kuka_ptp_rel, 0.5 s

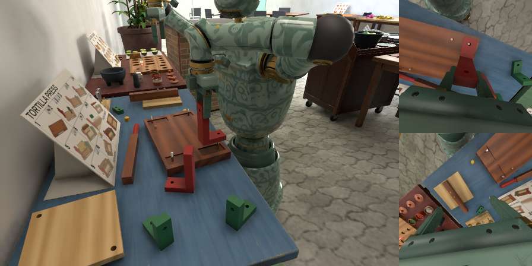R joints 151 55 -91 115 -104 142 -133, 373 -243 333, 0 0 -100, 57 82 0, 110. L joints 145 54 -114 124 147 -104 91, 424 231 185, 0 -1 -100, 10 99 -1, 44. Torso joints 201. Base. Camera 731 789 483, -40 -76 -51, -88 48 -3

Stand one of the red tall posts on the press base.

R: PTP_REL {A1 0.00, A2 -0.04, A3 0.03, A4 0.01, A5 0.02, A6 0.00, A7 0.05}
L: PTP_REL {A1 -1.87, A2 1.50, A3 0.16, A4 1.49, A5 -3.34, A6 2.03, A7 -0.52}
L: GRIP(33.4)
